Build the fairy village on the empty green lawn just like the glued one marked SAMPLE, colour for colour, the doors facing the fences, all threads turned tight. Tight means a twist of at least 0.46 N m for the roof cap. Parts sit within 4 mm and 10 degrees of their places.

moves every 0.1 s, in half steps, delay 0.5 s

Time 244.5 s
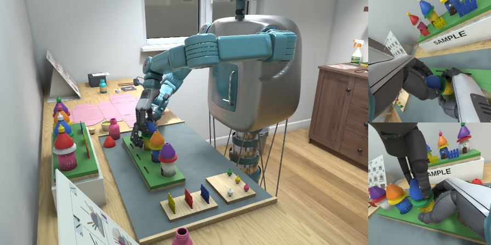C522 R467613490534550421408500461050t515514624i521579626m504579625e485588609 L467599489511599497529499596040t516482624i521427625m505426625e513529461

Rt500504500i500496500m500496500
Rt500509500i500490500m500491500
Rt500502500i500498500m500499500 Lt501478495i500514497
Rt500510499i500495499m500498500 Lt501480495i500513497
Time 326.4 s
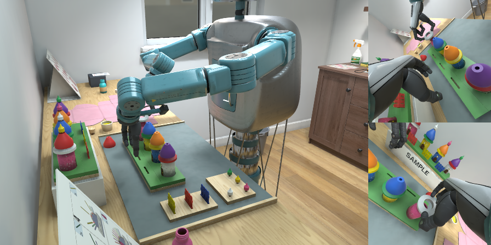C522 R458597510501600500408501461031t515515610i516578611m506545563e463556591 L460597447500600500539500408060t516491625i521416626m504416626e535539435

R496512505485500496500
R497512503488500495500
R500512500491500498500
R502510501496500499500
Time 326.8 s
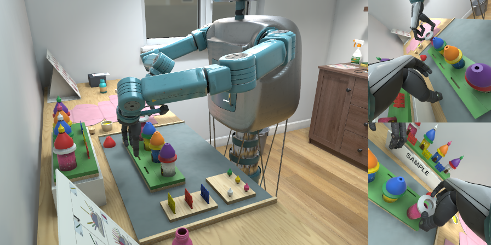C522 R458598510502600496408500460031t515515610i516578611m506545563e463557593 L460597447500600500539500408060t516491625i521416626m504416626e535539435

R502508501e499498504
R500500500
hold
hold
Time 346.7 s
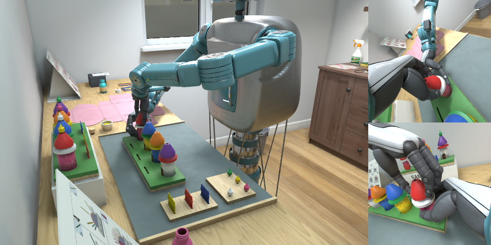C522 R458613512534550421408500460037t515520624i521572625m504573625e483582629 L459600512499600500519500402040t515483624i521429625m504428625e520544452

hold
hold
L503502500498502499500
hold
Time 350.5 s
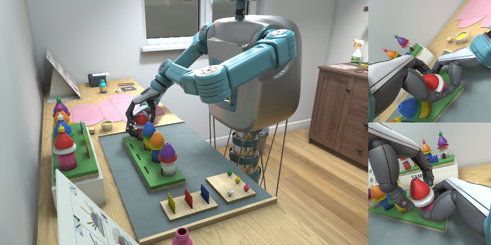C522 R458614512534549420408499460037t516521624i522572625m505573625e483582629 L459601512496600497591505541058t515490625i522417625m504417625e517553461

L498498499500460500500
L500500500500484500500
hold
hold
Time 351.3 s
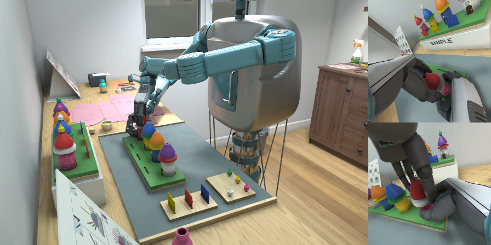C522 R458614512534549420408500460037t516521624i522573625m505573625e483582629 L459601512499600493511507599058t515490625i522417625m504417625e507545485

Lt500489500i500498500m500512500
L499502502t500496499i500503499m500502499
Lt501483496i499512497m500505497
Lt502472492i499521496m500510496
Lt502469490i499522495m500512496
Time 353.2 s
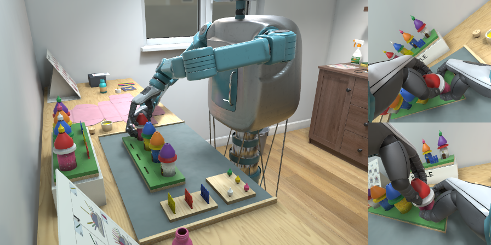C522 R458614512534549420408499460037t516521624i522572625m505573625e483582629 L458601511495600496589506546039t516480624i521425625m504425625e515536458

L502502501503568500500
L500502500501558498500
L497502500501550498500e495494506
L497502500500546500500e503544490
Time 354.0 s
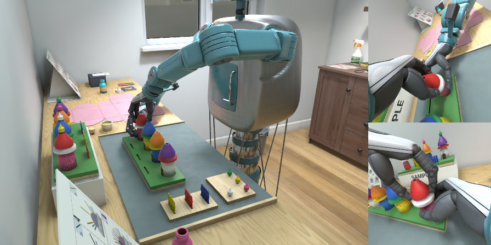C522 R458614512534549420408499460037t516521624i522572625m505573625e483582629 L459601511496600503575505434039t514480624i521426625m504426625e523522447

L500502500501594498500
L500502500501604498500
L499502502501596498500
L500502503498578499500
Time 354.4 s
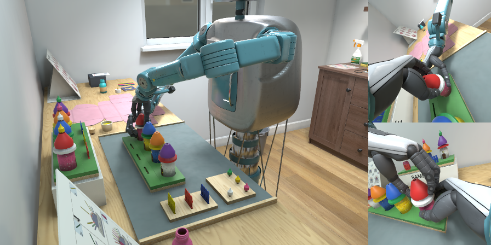C522 R458614511534549420408500460037t516521624i522572625m505573625e483582629 L459601511498600504549505413039t515481624i521427625m504426625e524538446

L502502501498550499500
L502500501498524499500
Lt500467490i500520495m501510497
hold
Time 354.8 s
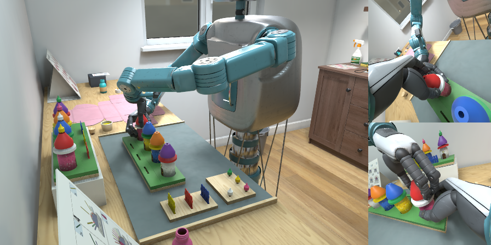C522 R458614511534549420408500460037t516521624i522572625m505573625e483582629 L459602510501600505484506401039t517481624i520427625m503427625e514545462

hold
Ri498479494m500490498 Lt500476494i500514497m501507498
Lt500493499i500504499m500502499
Lt500501500i500499500m500499500
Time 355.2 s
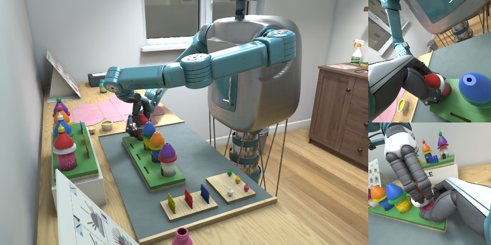C522 R458614511534549420408500460037t516521624i522572625m505573625e483582629 L459601511503600505456506411039t517481624i520427625m503427625e510545472

Lt501501500i499498500
Lt501501500i499498500m500498500
L500502500t500501500i500497500m500497500
Lt500505500i500494500m500494500
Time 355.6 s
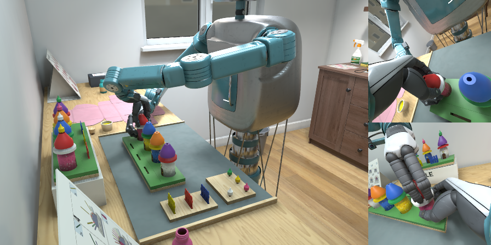C522 R458614511534549420408499460037t516521624i522572625m505573625e483582629 L459601511503600505455506411040t516482624i521427625m504427625e510545472

Lt499507499i501492500m500492500
Li501495501
Lt499502500i500497500
L498500499500494500500t499499500
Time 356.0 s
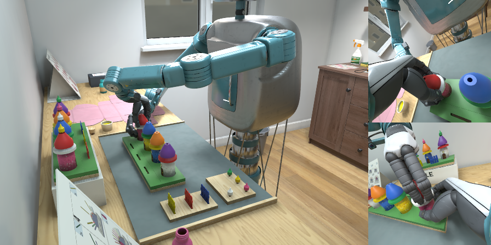C522 R458614511534549420408499460037t516521624i522572625m505573625e483582629 L459601511503600505455506411046t517486625i520424625m504425625e510545472

L498500499499472502500e516496453
L498502499499444502500
L500502497499412502500
L501500498499396502500e562486390
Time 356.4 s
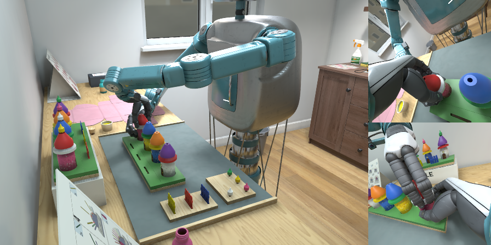C522 R458614511534549420408499460037t516521624i522572625m505573625e483582629 L459602511503600504455506411060t516492624i521417626m504417625e510545472

L502498501502402501500e551464415
L502498501502416501500
L500500500500424500500e519440469
L500500500500430500500
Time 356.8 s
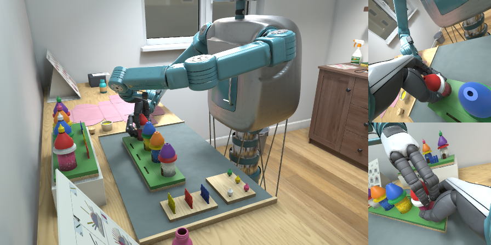C522 R458614511534549420408499460037t516521624i522572625m505573625e483582629 L459602511501600503490503401059t515491624i521416625m504417625e516545458

L502500501502436501500e502456494
L502500504503442500500e506502492
L500500503503442500500e511540491
L496500499500438500500
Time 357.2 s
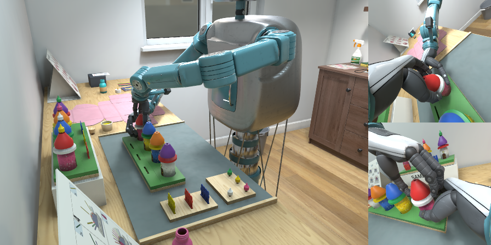C522 R458614511534549420408499460037t516521624i522572625m505573625e483582629 L459602511498600502552502414059t515491624i521416625m504417625e523535445

L496498499499436502500
L497498500500456503500
hold
hold
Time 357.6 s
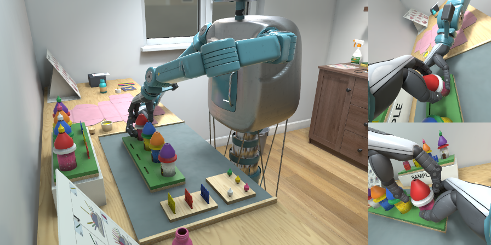C522 R458614511534549420408499460037t516521624i522572625m505573625e483582629 L459602511498600502583503444059t515491624i521416625m504417625e525533444

L497500500500500500500
hold
L498502499t500494500i501505500m501505500
L498502496t500488500i501511500m501511500
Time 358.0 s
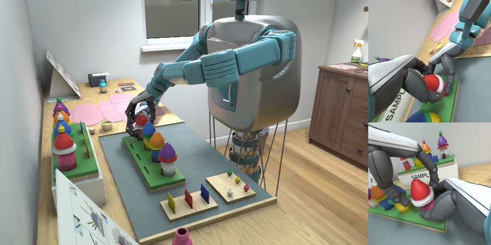C522 R458614511534549420408499460037t516521624i522572625m505573625e483582629 L459601511496600501596504472059t515491624i521416625m504417625e524538445

Lt500487500i500512500m500512500
Lt500489500i500512500m500512500
Lt500497500i500502500m500501499
Lt501484497i499509498m500504498
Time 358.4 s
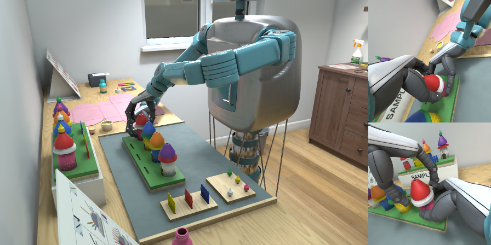C522 R458614511534549420408499460037t516521624i522572625m505573625e483582629 L459601511496600501596504472057t515489624i521418625m504418625e524538445

Lt502472492i499516495m500508496
Lt503468490i499519494m500511496
Lt503467490i499522494m501514496
hold
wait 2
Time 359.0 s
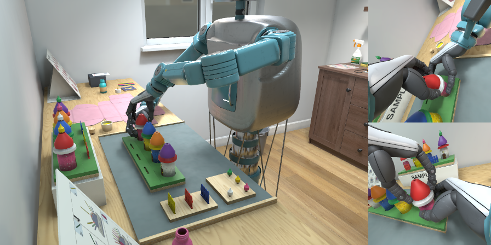C522 R458614511534549420408499460037t516521624i522572625m505573625e483582629 L459602511496600501596504472040t515481624i521426625m504425625e524538445

L498500499500508500500
L498500499500528500500
L500502500500542500500
L500502500500548500500
L500502500500548500500
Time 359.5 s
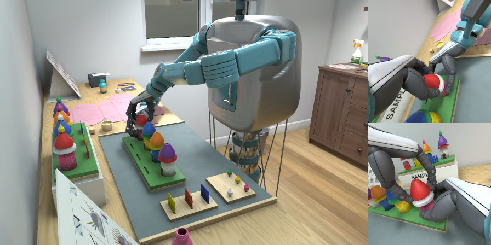C522 R458614511534549420408499460037t516521624i522572625m505573625e483582629 L459602511496600501596504472039t515481624i522427625m504426625e524538445

L498502499501548498500
L498502499501548498500
L498502499500550500500
L498502499502550501500
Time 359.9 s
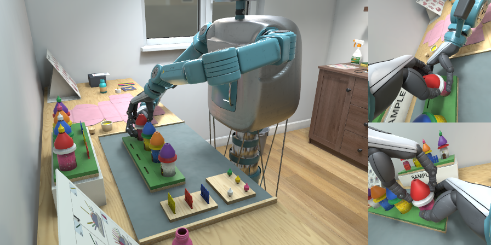C522 R458614511534549420408499460037t516521624i522572625m505573625e483582629 L459602511497600501586503448039t516481624i522427625m504426625e525535443

L500502500502550501500t498467490m501512497
L500502500502550501500
L500502500500550500500
L500502500500550500500t495467489
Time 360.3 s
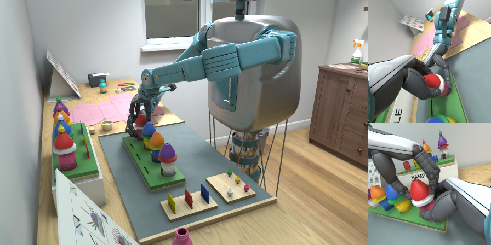C522 R458614511534549420408499460037t516521624i522572625m505573625e483582629 L459602511498600502563503423039t518481624i521427625m504427625e525535444

L500502500500552500500
Rt498532490m500491498 L498502499500546500500t493468490
L497502500500532500500
L497502500500522500500t491468490
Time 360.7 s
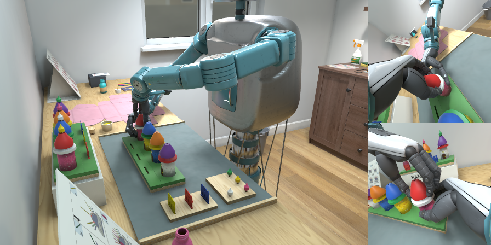C522 R458614511534550420408499461037t517521624i521572625m505573625e483583629 L459602511499600504534504406038t521480624i521428625m504428625e523542447

R500500500500500500500 L500500500500496500500
Lt488468489m502511496
hold
hold
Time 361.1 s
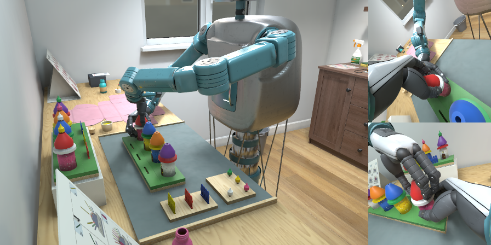C522 R458614511533549420408499461037t517520624i521572625m505573625e484583629 L459602511500600504505504400037t522480624i521428625m503428626e519545453

hold
L498502499500510500500t490469490i500520495
Rt496532490 L498502499500516500500
L499502502500518500500t489469490m501513496
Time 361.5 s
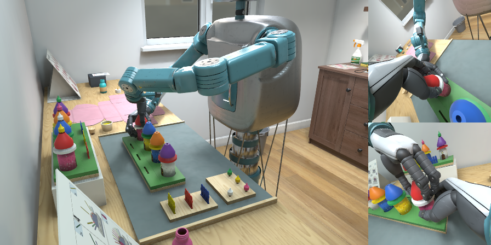C522 R458613511532550419407499462037t517520624i521572625m505573625e484584629 L459602511501600504508504400037t520480624i521428625m504427626e519545453

L499502502502518501500
L500502500502514501500t488469489
hold
Lt487468489
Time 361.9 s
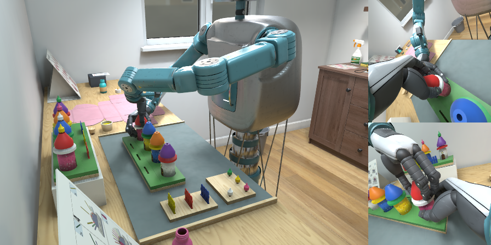C522 R458613511532550419407499462037t517520624i521572625m505573625e485584629 L459601510501600504504504400037t520480624i521428625m504427626e519545454

hold
hold
R500498500t497517496i500490498m500496499 Lt495484497i500510498m501507498
R500494500t500501500i500500501m500499500 Lt501500500i500501500m500501500
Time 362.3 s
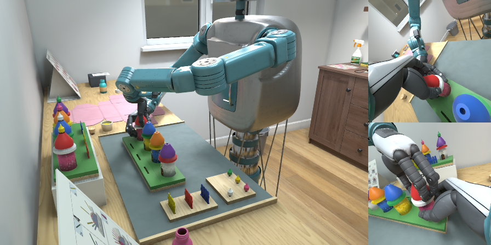C522 R458613511532550419407499463037t517520625i521572625m505572625e485584629 L459602510501600504497504400037t520480624i521428625m504427626e518546455

R500492500t500499500i500501500m500501500 Lt500501500i500499500m500499500
Rt500499500i500501500m500502500 Lt499501500i500498500m500498500
Rt500498500i500501500m500502500 Lt498501500i500498500m500497500
R502496501t501498500i500502500m500503500 L500500500500498500500t499502500i500497500m500497500
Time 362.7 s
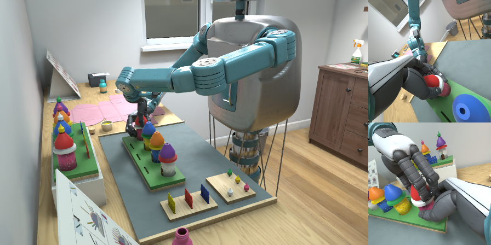C522 R458613511532550419407499463038t517519625i521572625m504572625e485584629 L459601510501600504497504400038t519480624i521428625m504427626e518546455

R500496503t500492499i500509499m500509500 L500500500500484500500t497507500i500492500m500493500
R495494509t499490500i500512500m500511501 L498498499500470500500t496509500i500491500m500492500
R488486527t499493499i500508500m500507500 L500498500501470498500t496506500m501494499
R481474544502500501500t499497500 L500498500500478500500e510490482
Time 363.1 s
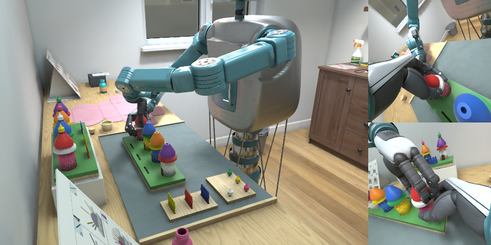C522 R458612512533550420408499461043t516517625i521575625m504575625e484583629 L459602511501600504496504400043t520483625i521425625m503425626e518546456

R477466554513500506500t499500500
R479464553529500512500
R487478534550500519500 L501498498
R498490512563500525500 L501490498
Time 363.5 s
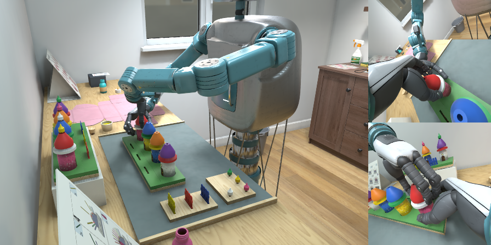C522 R457611514533550420408499461062t516508624i521586625m504585625e483581632 L459601510500600505512504401059t517491625i521417625m504417626e520545452

R503496500569500530500e449472436 L498466499
R503498497569500530500 L500442494500498500500
R503498497568500529500 L501430474501488498500
R504500495565500526500 L503434453503478497500e528460461
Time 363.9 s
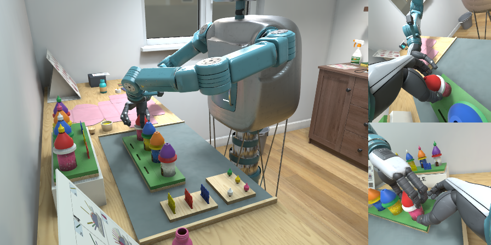C522 R453605524528567431408499461062t515508624i521586625m504585625e478571638 L459601511500600504516504401060t516491625i521416625m504416625e521544451

R503500497553502521500 L504462430504468495500e540472453
R501500498537502515500 L503494419504464495500e547490451
R501502498519500508500 L504512415504462495500
L504514415504462495500
